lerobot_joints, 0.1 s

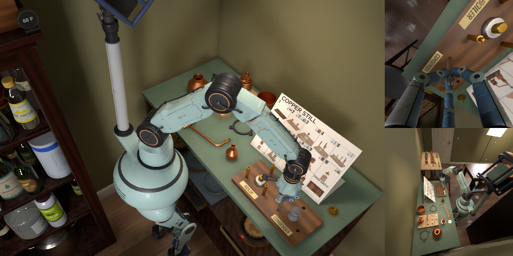R joints 59 36 93 5 50 -72, 283 -463 990, 0 1 -100, 98 18 0, 8, tips 0 -9 146, 11 6 146, -12 7 146. Torso joints 318. Base. Camera -386 -792 2157, 38 54 -75, 82 -57 0
{"j1.pos": 58.5, "j2.pos": 35.9, "j3.pos": 92.5, "j4.pos": 5.0, "j5.pos": 49.7, "j6.pos": -72.2, "grip.pos": 5, "thumb_x.pos": 0.0, "thumb_y.pos": -8.8, "thumb_z.pos": 146.2, "index_x.pos": 11.1, "index_y.pos": 6.2, "index_z.pos": 146.2, "middle_x.pos": -11.9, "middle_y.pos": 7.4, "middle_z.pos": 145.7, "t1.pos": 318.4, "forward.pos": 0.0, "left.pos": 0.0, "turn_left.pos": 0.0}

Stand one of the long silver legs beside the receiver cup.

{"j1.pos": 58.5, "j2.pos": 36.3, "j3.pos": 92.7, "j4.pos": 5.1, "j5.pos": 49.0, "j6.pos": -72.2, "grip.pos": 0, "thumb_x.pos": 0.0, "thumb_y.pos": 4.1, "thumb_z.pos": 139.5, "index_x.pos": -7.9, "index_y.pos": -4.1, "index_z.pos": 134.1, "middle_x.pos": 6.0, "middle_y.pos": -1.9, "middle_z.pos": 134.6, "t1.pos": 318.4, "forward.pos": -0.1, "left.pos": 0.0, "turn_left.pos": 0.0}
